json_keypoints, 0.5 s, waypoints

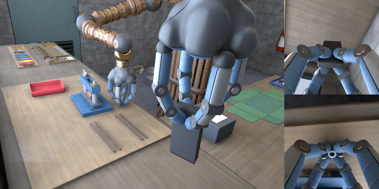R 521 112 890, 0 0 -100, 76 65 0, 17, tips 0 -17 179, 19 0 179, 0 19 179, -18 1 179. L 745 682 1192, 0 -1 -100, -88 47 0, 17, tips 0 19 178, 17 3 177, -4 -18 178, -19 -4 177. Base. Camera 990 857 1362, -56 -70 -44, -80 60 7
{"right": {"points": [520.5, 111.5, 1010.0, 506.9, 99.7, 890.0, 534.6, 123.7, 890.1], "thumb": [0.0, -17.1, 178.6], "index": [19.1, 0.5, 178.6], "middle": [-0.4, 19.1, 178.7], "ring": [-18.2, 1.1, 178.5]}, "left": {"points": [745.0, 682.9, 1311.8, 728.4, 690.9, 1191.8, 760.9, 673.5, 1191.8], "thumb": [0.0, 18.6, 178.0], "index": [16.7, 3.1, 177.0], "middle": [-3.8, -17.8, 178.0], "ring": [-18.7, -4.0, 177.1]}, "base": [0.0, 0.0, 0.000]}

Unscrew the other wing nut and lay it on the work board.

{"right": {"points": [525.9, 109.6, 1084.5, 497.1, 84.4, 964.5, 555.1, 134.2, 964.5], "thumb": [0.0, -39.5, 178.6], "index": [41.0, 0.4, 178.5], "middle": [-0.4, 41.2, 178.5], "ring": [-40.3, -0.1, 178.3]}, "left": {"points": [744.0, 681.6, 1314.6, 734.8, 687.0, 1194.6, 754.2, 676.9, 1194.7], "thumb": [-3.0, 2.5, 168.1], "index": [1.5, -10.6, 167.9], "middle": [10.3, 0.9, 166.8], "ring": [-1.7, 11.2, 166.9]}, "base": [0.0, 0.2, 0.000]}
